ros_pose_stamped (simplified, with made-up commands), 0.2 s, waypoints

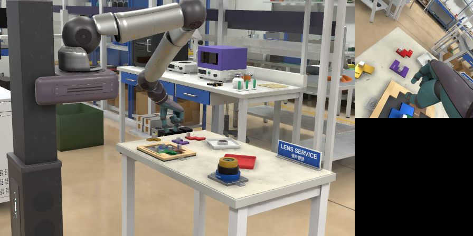R 496 180 77, 3 1 -100, 100 6 3, 13, tips 16 27 125, 15 66 126, 7 44 73, -10 41 66, -22 39 60. Base. Camera -517 -1449 544, 53 82 -22, 84 -53 2
pose: {position: {x: 0.4963, y: 0.1801, z: 0.0772}, orientation: {x: 0.687, y: 0.727, z: 0.014, w: 0.009}}
gripper: {position: 0.0130}
thumb: {thumb_x: 0.0156, thumb_y: 0.0272, thumb_z: 0.1247}
index: {index_x: 0.0153, index_y: 0.0660, index_z: 0.1258}
middle: {middle_x: 0.0066, middle_y: 0.0442, middle_z: 0.0727}
ring: {ring_x: -0.0102, ring_y: 0.0407, ring_z: 0.0658}
little: {little_x: -0.0216, little_y: 0.0389, little_z: 0.0596}
base: {forward: 0.0000, left: 0.0000, turn_left: 0.000}

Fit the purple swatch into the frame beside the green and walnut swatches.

pose: {position: {x: 0.5607, y: 0.2221, z: 0.0612}, orientation: {x: 0.686, y: 0.727, z: 0.000, w: 0.000}}
thumb: {thumb_x: 0.0154, thumb_y: 0.0274, thumb_z: 0.1247}
index: {index_x: 0.0149, index_y: 0.0665, index_z: 0.1253}
middle: {middle_x: 0.0066, middle_y: 0.0433, middle_z: 0.0736}
ring: {ring_x: -0.0102, ring_y: 0.0407, ring_z: 0.0659}
little: {little_x: -0.0213, little_y: 0.0390, little_z: 0.0598}
base: {forward: -0.0001, left: 0.0001, turn_left: 0.000}
